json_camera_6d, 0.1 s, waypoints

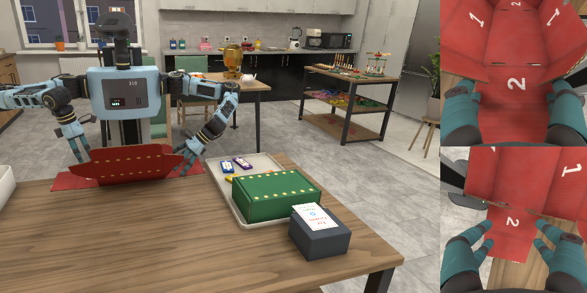R -500 28 1089, 19 86 48, 51 33 -80, 68, tips 19 -42 131, 19 42 131, -19 43 131, -19 -43 131. L -176 68 1203, -72 69 8, -28 -39 88, 112, tips 19 66 131, 19 -66 131, -19 -66 131, -19 67 131. Base. Camera 1371, 2 -92 -40
{"right": {"position": [-0.500, 0.028, 1.089], "rotation": [0.838, -0.397, 0.374, 0.509, 0.326, -0.797], "gripper": 0.068, "thumb": [0.019, -0.042, 0.131], "index": [0.019, 0.042, 0.131], "middle": [-0.019, 0.043, 0.131], "ring": [-0.019, -0.043, 0.131]}, "left": {"position": [-0.176, 0.068, 1.203], "rotation": [-0.640, -0.604, -0.476, -0.278, -0.395, 0.876], "gripper": 0.112, "thumb": [0.019, 0.066, 0.131], "index": [0.019, -0.066, 0.131], "middle": [-0.019, -0.066, 0.131], "ring": [-0.019, 0.067, 0.131]}, "base": [0.000, 0.000, 0.000]}

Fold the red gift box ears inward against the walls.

{"right": {"position": [-0.495, 0.024, 1.089], "rotation": [0.732, -0.435, 0.524, 0.661, 0.271, -0.699], "gripper": 0.047, "thumb": [0.019, -0.030, 0.131], "index": [0.019, 0.030, 0.131], "middle": [-0.019, 0.031, 0.131], "ring": [-0.019, -0.031, 0.131]}, "left": {"position": [-0.177, 0.072, 1.205], "rotation": [-0.639, -0.605, -0.476, -0.284, -0.389, 0.876], "gripper": 0.112, "thumb": [0.019, 0.066, 0.132], "index": [0.019, -0.066, 0.131], "middle": [-0.019, -0.064, 0.132], "ring": [-0.019, 0.063, 0.131]}, "base": [0.000, -0.001, 0.000]}
